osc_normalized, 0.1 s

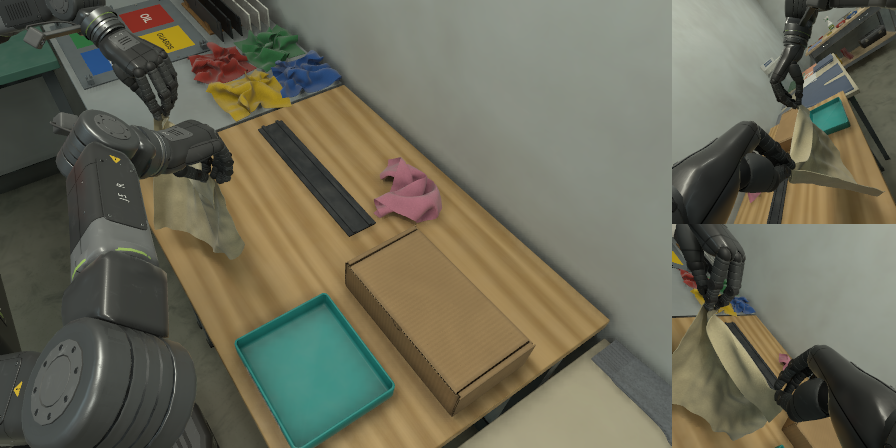R 424 -53 287, 22 10 -97, 88 41 24, 0, tips 16 44 123, 22 57 125, 4 56 125, -13 52 122, -28 53 110. L 420 139 288, 12 -32 -94, -32 88 -34, 0, tips 13 -48 123, 22 -51 126, 5 -53 127, -13 -47 122, -27 -49 109. Base. Camera 278 -651 841, 36 55 -76, 84 -55 0

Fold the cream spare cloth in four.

[0.002, -0.030, -0.025, -0.012, 0.008, 0.014, 1.00, 0.000, 0.000, 0.000, 0.000, 0.000, 0.000, 0.000, 0.000, 0.000, 0.000, 0.000, 0.000, 0.000, 0.000, 0.000, -0.029, -0.030, -0.019, 0.019, 0.004, 0.014, 1.00, 0.000, 0.000, 0.000, 0.000, 0.000, 0.000, 0.000, 0.000, 0.000, 0.000, 0.000, 0.000, 0.000, 0.000, 0.000, 0.000, 0.000, 0.000]
